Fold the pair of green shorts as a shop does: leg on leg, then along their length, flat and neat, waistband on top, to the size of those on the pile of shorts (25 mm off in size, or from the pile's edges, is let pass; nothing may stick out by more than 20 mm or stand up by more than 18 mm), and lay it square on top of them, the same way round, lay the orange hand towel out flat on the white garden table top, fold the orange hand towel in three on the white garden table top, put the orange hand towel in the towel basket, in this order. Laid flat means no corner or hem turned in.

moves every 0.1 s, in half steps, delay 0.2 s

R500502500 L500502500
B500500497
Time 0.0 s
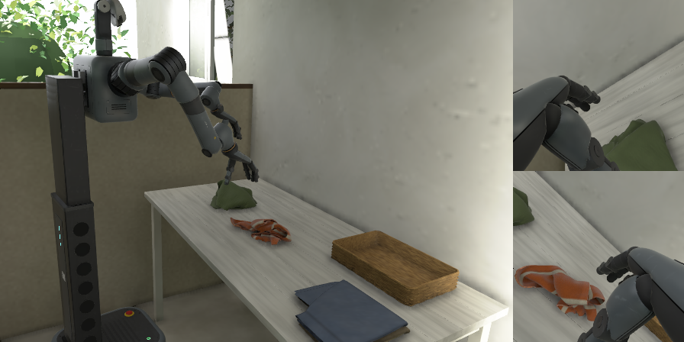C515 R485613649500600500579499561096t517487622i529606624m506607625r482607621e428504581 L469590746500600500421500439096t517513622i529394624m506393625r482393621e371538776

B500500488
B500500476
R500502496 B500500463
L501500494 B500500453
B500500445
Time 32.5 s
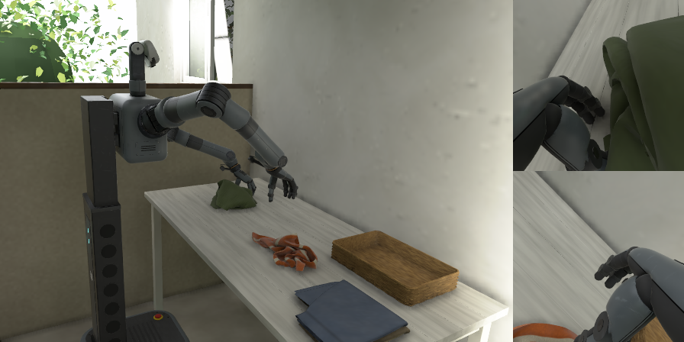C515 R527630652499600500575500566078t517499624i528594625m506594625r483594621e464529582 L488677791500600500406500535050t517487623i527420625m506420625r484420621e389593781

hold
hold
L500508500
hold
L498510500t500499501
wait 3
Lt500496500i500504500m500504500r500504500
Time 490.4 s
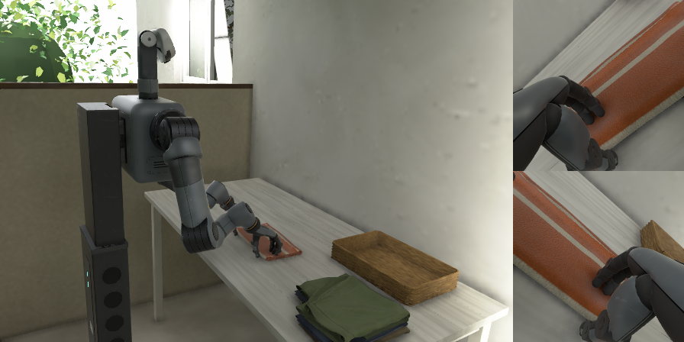C515 R513676617507600504587492548047t517516623i527580625m506579625r485578621e461616518 L490676666507600503408507461047t517485624i526421625m506421624r485422621e382608685

Rt500504500i499494500m500495500r500495500 Lt500496500i500505500m500505500r500505500
Ri499493500m500495500r500495500 Lt500496500i500505500m500505500r500505500
R498510498t500504500i499493499m500495500r500495500 Lt500496500i499506500m500505500r500505500
Rt500504500i499493499m500495500r500494500 Lt500496500i499506500m500505500r500505500
Rt500504500i499493499m500495500r501494500 L496510500t500495500i499506500m500505500r500505500
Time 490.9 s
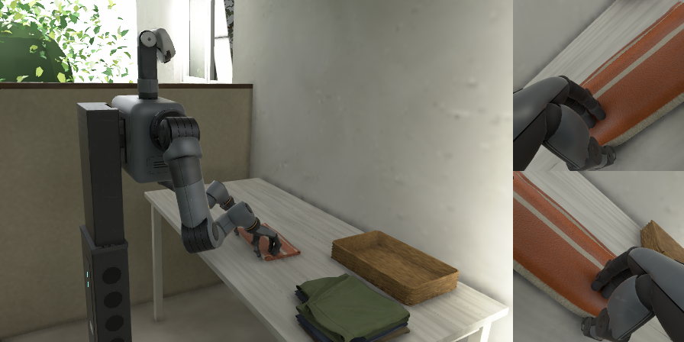C515 R513676617507600504587492548036t517521624i526574625m506573625r485571621e461616518 L490676666507600503408508461036t517479624i526427625m506427624r485429621e382608685

Rt500504500m500495500r501494500 Lt500495500i499507500m500505500r500505500
Rt500505500i499495500m500495500r501494500 Lt500495500i499507500m500505500r500505500
Rt500505500i499495500m500495500r501494500 Lt500494500i499508499m500505500r500505500
Rt500505500i499494500m500495500r501494499 Lt499495500i499509499m500505500r500506500
Rt500506500i499493500m500495500r501493499 Lt499494500i499509499m500506500r501506500
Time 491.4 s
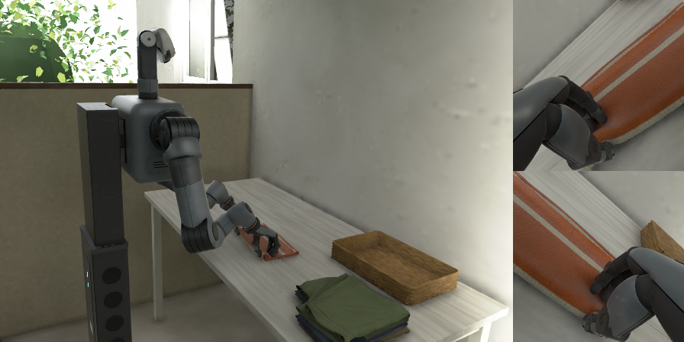C515 R513676618507600504587491548026t517525624i525568625m506567625r486563622e461616519 L490676665507600503408508461025t517474624i525433626m506433625r486436621e382608685

Rt500506500i499493500m500495500r501494499 Lt499493499i499508499r501506500
R500510496t500506500i499492499m500495500r500495500 Lt500493499i500503499m500506499r501506499
Rt500507500i500494499m500494500r500495500 L496510502t500494499m500506499r501506499
Rt500508499i500496498m500494499r500495500 Lt500495500m500505500r501506500
Rt500509499i500497499m500496499r500494500 Lt500495500m500501500
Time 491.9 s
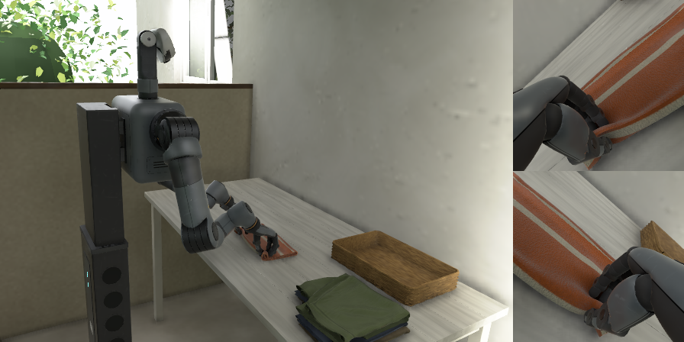C515 R513676618507600505587491548015t517530624i525563626m506562625r487555621e461616519 L490676665507600503408508461011t517467624i525440625m506439625r487444621e382608685

Rt501512496i499491497m500496498r500500499 Lt500494500r500505500
Rt502525490i499483494m500492496 Lt500496499i500502500m500502499r500499499
R500510496t505537482i498476491m500488495r500502500 Lt502482494i499510497m500507498r500499499
Rt505537480i498476489m500487494 Lt504469486i499518493m500512496r500499499
Ri498477490 L498510502t505461479i498523490m500515494
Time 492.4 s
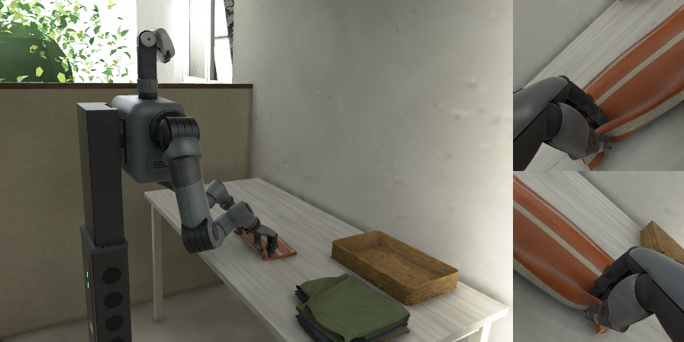C515 R513676618507600504587492548006t517536624i525559625m506560625r487551620e461616519 L490676665507600503408508461009t517465625i525439625m506439625r487449622e382608685

hold
hold
Rr500499500
R500512496
Lr500501500
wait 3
R500500498496500502500 L498500502
R500490500 L500490500
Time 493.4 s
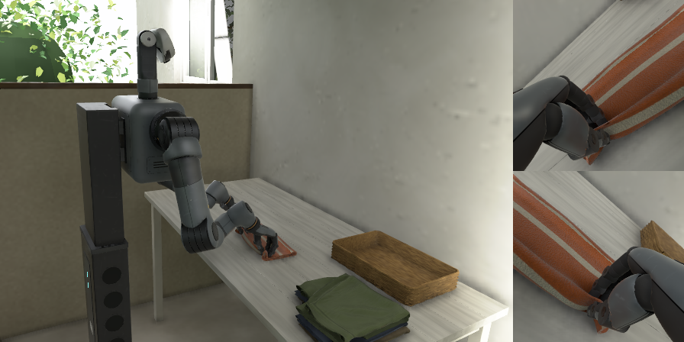C515 R513676618507600504587492548004t517538623i524558625m506559625r487551621e461616519 L490676665507600503408508461002t518460623i525441625m506441625r487448621e382608685

R504482502t506536481 L504482502i498522490
R506474503498500502500 L506476501
R507472505 L508472501
R509472505 L508472503
R513472507 L511472505
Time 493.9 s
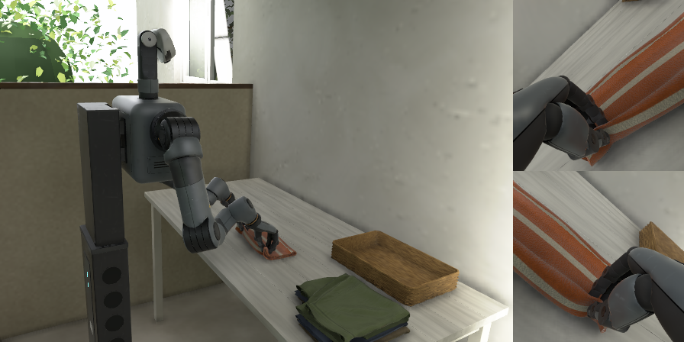C515 R513672618506600503588494548003t516538623i524558625m506559624r487551621e462616519 L490672665506600503408507461002t517460623i525441625m506442625r487449621e382607686

R513472509 L513472507
R515472509 L515472509
R517472508 L517472510
R517472510 L517474510
R519474510500498498500e523494508 L519474510e517490512
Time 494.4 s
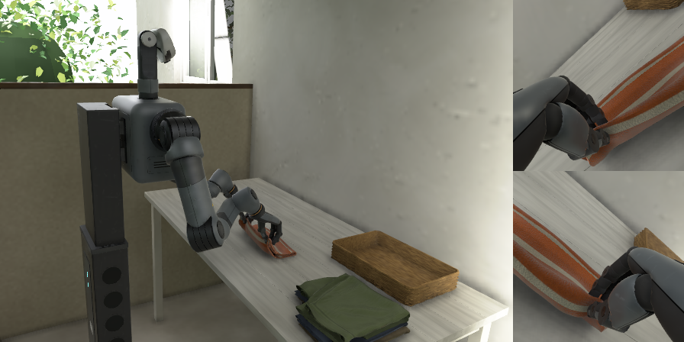C515 R517663620505600503588494548003t516538623i524558625m506559624r487551621e465616520 L494663667506600502408507461001t517460623i525441625m506442625r487449621e384605688

R521476512 L519476512502498498500e517490512
R525478514502498498500 L523476514
R526476516 L523476514
R525476514502500498500 L523474514502500498500
R525476514 L521474512502498496500
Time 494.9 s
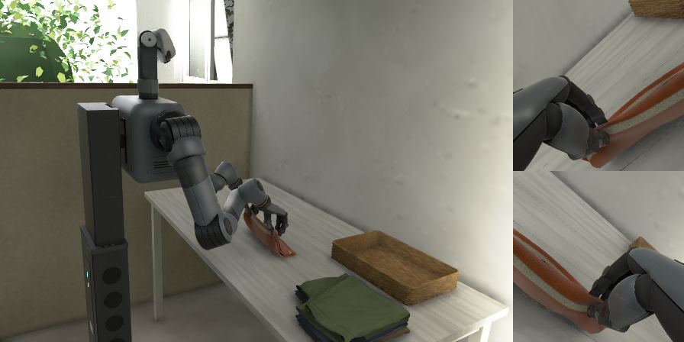C515 R522656623507600503587493549003t517538623i524558625m506559624r487551621e470615523 L499656670507600503409508460001t517460623i525441625m506442625r487449621e389603691

R523474512500498498500 L521474510
R521472512502498498500 L519470510
R521470510502498496500 L517470510502498498500
R519468510 L517468510502498496500
R517468508502498498500 L515466509502498496500
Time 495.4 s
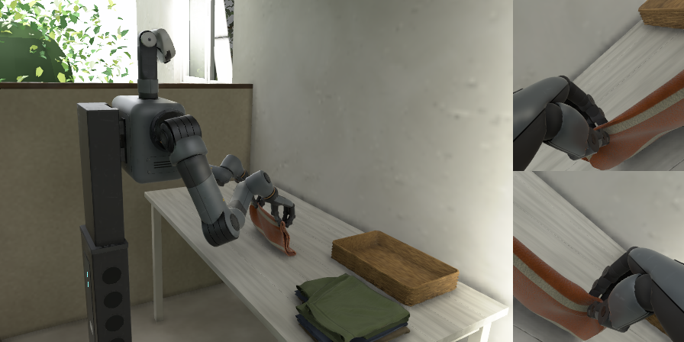C515 R529648627508600505586490550003t517538623i524558625m506559624r487551621e475614527 L505648674509600504409510459001t517460623i525441625m506442625r487449621e393601693

R515468509502498498500 L511466507
R513468507502498498500e520488504 L509466505502498498500
R509466505502498498500e518488502 L506466503
R506466503500498498500 L502468502
R504468502500498498500 L500468500500498498500
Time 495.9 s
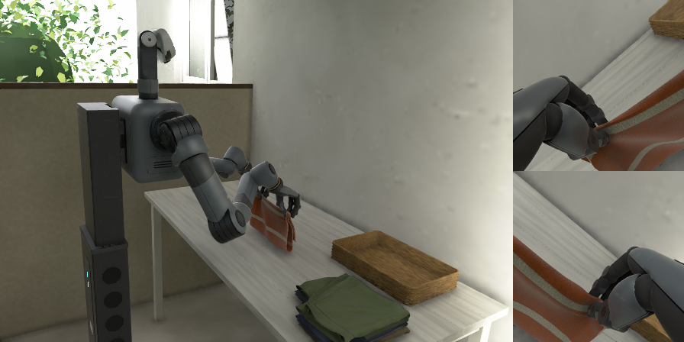C515 R534639630511599506585488551003t517538623i524558625m506559625r487551621e480612529 L509638676512599506410513458001t517460623i525441625m506442625r487449621e396599694

R504466502 L500466500
R502468502502498498500 L500468500502498498500e507488509
R502470502 L502470500
R504470502 L500470500
R504470500 L500470500
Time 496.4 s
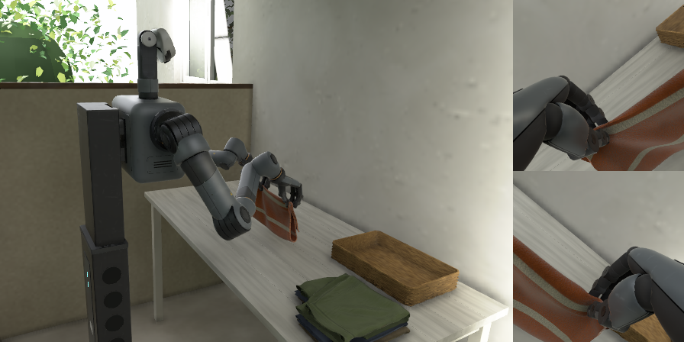C515 R535629631513599507584485552003t517539623i524558625m506559625r487551621e483610531 L510629676514599507411515456001t517460623i525441625m506442625r487449621e397597696

R500470500500498498500 L500472500502498500500
R500472500 L500474500502498498500
R500474500 L500474500
R500476500502498500500 L500476500
R500486500 L500486500
